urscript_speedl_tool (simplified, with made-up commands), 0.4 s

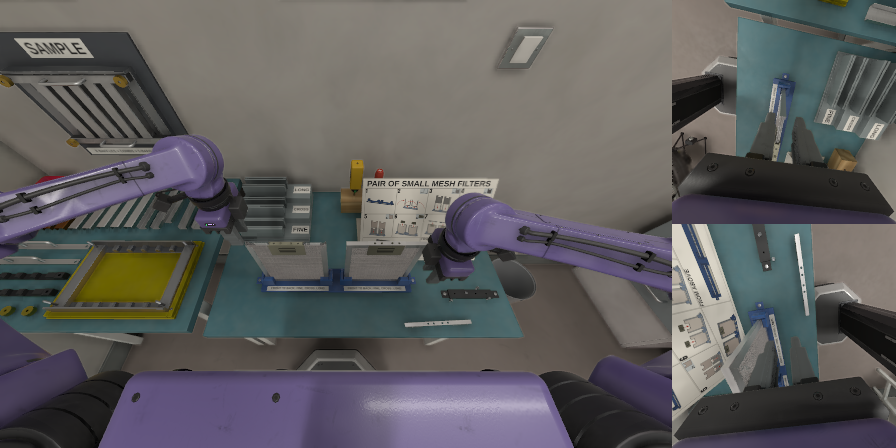R 225 496 208, 0 100 0, 2 0 -100, 21. L -227 440 279, 0 100 0, 0 0 100, 26. Base. Head 0 55. Camera 1451, 0 82 57, 100 0 0

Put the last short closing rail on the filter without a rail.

right: speedl(in_tool([0.011, 0.032, 0.208, 0.01, -0.01, -0.04]), a=5)
right: rq_move(198)
left: speedl(in_tool([0.000, 0.000, 0.000, 0.00, 0.00, 0.00]), a=5)
left: rq_move(185)
set_base([0.000, 0.000, 0.000])
set_head([0.00, 0.00])
